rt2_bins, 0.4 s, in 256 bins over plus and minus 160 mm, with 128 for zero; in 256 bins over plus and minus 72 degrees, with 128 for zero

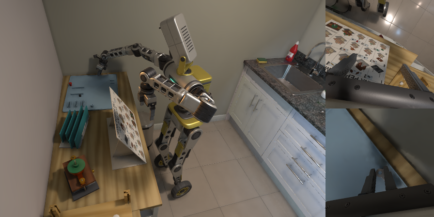R 411 -730 42, 28 -25 -93, -66 -75 0, 20. L 365 171 343, 0 0 -100, 0 100 0, 110. Base. Camera 704 880 1047, -39 -64 -66, -89 46 8

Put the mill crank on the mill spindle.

0 160 172 166 128 128 128 254 128 128 128 128 128 128 0 128 128 128
